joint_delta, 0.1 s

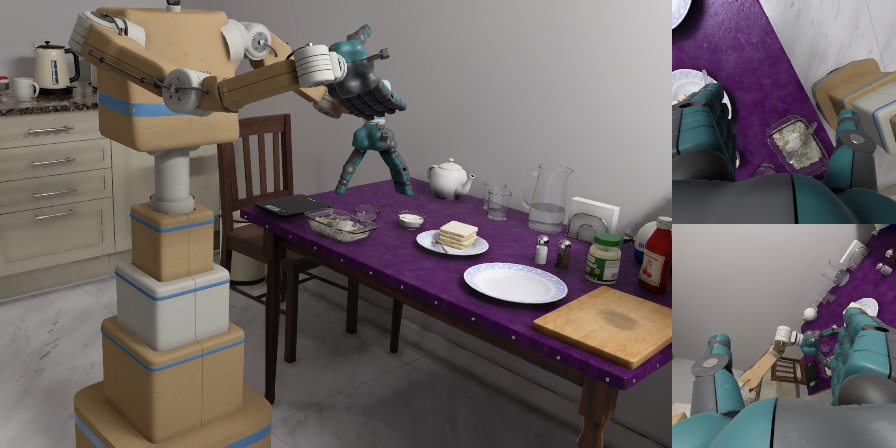R joints 74 3 42 -83 90 -92, 609 181 563, -30 95 -11, 40 2 -92, 156, tips 0 -96 180, 43 93 183, 14 93 183, -14 93 183, -43 93 183. L joints 2 59 118 -117 96 -94, 410 414 204, 15 -8 -98, -49 -87 0, 156, tips 0 97 180, 43 -94 183, 14 -94 183, -14 -94 183, -43 -94 183. Torso joints 583. Camera 1826 -1061 765, -69 65 -32, 67 74 6

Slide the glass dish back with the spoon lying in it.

done
